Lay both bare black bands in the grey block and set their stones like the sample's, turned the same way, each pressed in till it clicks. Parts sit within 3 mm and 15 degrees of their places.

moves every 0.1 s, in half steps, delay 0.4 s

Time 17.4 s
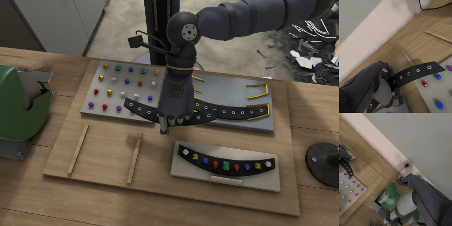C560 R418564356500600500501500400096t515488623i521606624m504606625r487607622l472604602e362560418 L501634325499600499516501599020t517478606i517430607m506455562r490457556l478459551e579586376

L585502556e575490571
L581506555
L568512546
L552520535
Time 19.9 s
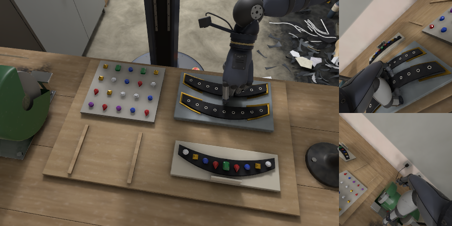C560 R418564356500600500501500400096t515488623i521606624m504606625r487607622l472604602e362560418 L539644350500600499516501599020t517478606i517430607m506455562r490457556l478459551e617590409

Lt500502500i500498500
Lt499504500i500498500
Lt498504500i500497500
Lt498505501i499494500m500501505r500502503l500500503
Lt499505501i499494500m500502507r500503504l500501503
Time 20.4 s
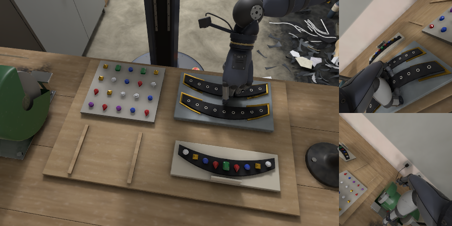C560 R418564356500600500501500400096t515488623i521606624m504606625r487607622l472604602e362560418 L539644350500600499516501599022t517479607i517428608m506455562r490457556l478459551e617590409

Li499497500m500501508r500501505l501502506
Lt500504501m500500506r500501503l500501504
Li500501500m500500504l500500503
Lt500504500m500500503r500500502l500500502
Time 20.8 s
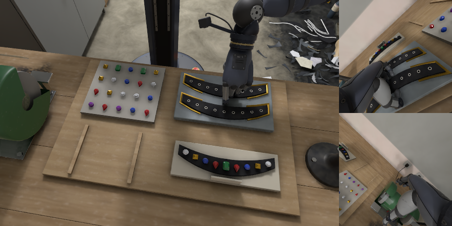C560 R418564356500600500501500400096t515488623i521606624m504606625r487607622l472604602e362560418 L539644350500600499516501599028t515483607i516423607m506456565r490458558l478459552e617590409

Lr500500502
Lt501504500r500500502
Lr500500502l501500501
L502502502t501504500r500500502
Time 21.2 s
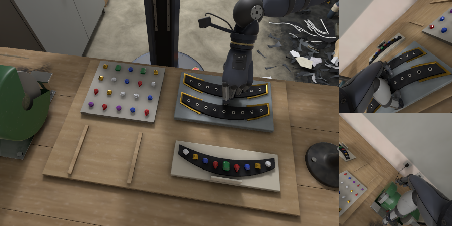C560 R418564356500600500501500400096t515488623i521606624m504606625r487607622l472604602e362560418 L539644350500600499516501599030t515484608i516422607m506457574r490460563l478460558e617589409

L502494502r500500502
L500484502l500501501
L491466505t500499499
L477454509t500495498i500504500
L449460517498500500500t501486498i501512500e477484461
L426472526i501512500e460490440
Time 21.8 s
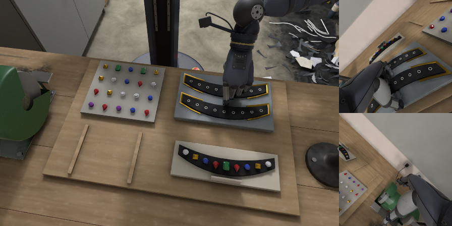C560 R418564356500600500501500400096t515488623i521606624m504606625r487607622l472604602e362560418 L539643350500600499516501599033t516488608i516422607m506457574r490460566l479460559e617589409

L413484531498500500500t501489500i501512500e439502427
L407494532i501505500e430508424
L407500534500500502500t500496500i500504500e417510426
L407502534t500497500i500501500e409508429
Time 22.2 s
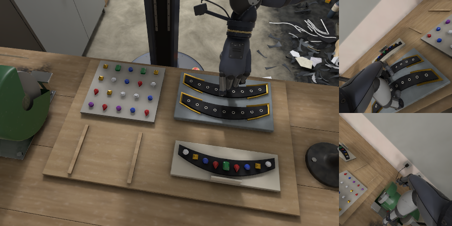C560 R418564356500600500501500400096t515488623i521606624m504606625r487607622l472604602e362560418 L531634353500600498516502599020t517479606i517430608m506457574r490460566l479461560e611586401

L409502534498500500500t500501499i501507498m500500499r500500499l500499499e402510434
L413502531t500501500i500501500m500500501r500500501l500499500e403508444
L428508527t501497499i501504499m500500499r500500499e415510460
L444512523500500502500t501489496i501508496m500500497r500500497l500500498e433510475
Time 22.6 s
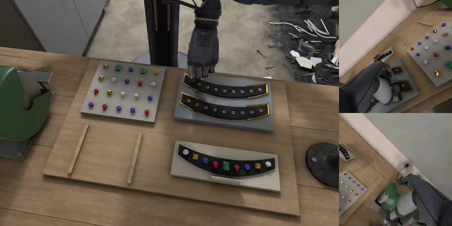C560 R418564356500600500501500400096t515488623i521606624m504606625r487607622l472604602e362560418 L511633361499600497516503599007t517470606i518438608m506457574r490460566l479461560e594588384

L466514514t500499500i499500500m500499500r499500500l500501500
L485514506t499501501i499495502m500500502r500500501
L496510501m500500502r500500502
Lt500501501
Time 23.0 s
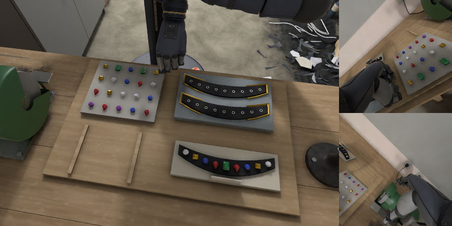C560 R418564356500600500501500400096t515488623i521606624m504606625r487607622l472604602e362560418 L494634366500600496515504599005t517469606i518441607m506457574r490460566l478460560e578590376

hold
hold
hold
L498512500498496500500
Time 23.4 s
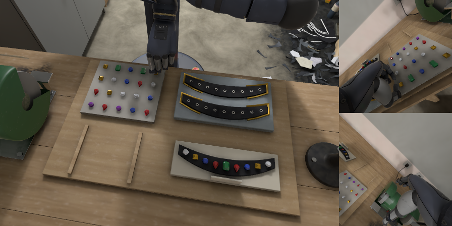C560 R418564356500600500501500400096t515488623i521606624m504606625r487607622l472604602e362560418 L489637368499600496515504599004t517467606i518439608m506456574r490460566l478461560e572592374

L496526497498494500500
L496528497498496500500
L500524500
L500516500
L500510500
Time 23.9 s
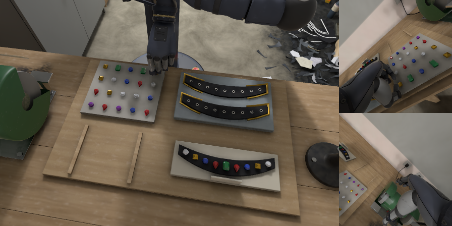C560 R418564356500600500501500400096t515488623i521606624m504606625r487607622l472604602e362560418 L489639368499600495514505599004t518467606i518439608m506456574r490460566l478461560e572592374

hold
hold
Lt500496500i501504500
Lt500495500i501505500
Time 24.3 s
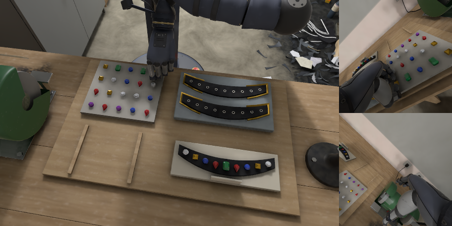C560 R418564356500600500501500400096t515488623i521606624m504606625r487607622l472604602e362560418 L489643368499600495512505599004t518467606i518439608m506456574r490460566l478461560e571596374

Lt500501500i501505500
Li500505500
Lt500499498i500502498
Lt500495498i500502498m500500498r500500498l501499498
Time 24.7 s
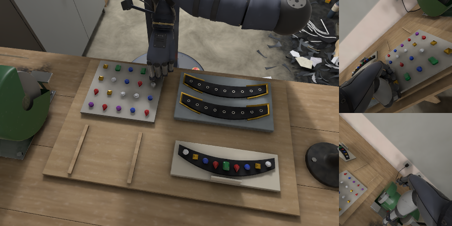C560 R418564356500600500501500400096t515488623i521606624m504606625r487607622l472604602e362560418 L489643368499600495513505599001t517465607i519442608m506457574r490460566l478461560e571596374

Lt501495498m500500497r500500497
L502490500t501495498i501504498m500500497r500500497l501499497
L504478499t501494498i501505498m500500497r500500497
L515462492t500493497i501506497m500500497r500500497l500500498
